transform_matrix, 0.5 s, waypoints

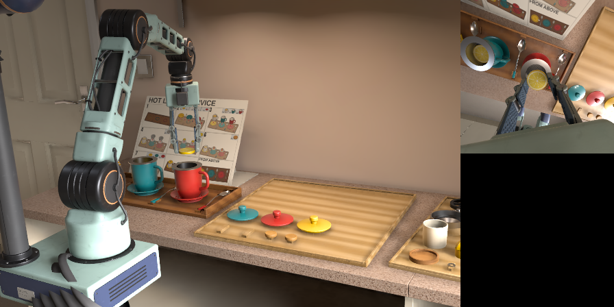R 546 118 981, -1 0 -100, 55 -83 0, 48. Base. Camera -829 -866 1411, 82 50 -27, 50 -86 -6
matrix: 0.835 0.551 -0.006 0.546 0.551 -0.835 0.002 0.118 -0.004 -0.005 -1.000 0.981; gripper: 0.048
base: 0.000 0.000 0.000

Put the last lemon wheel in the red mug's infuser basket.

matrix: 0.834 0.551 -0.006 0.546 0.551 -0.834 0.001 0.123 -0.004 -0.004 -1.000 0.946; gripper: 0.047
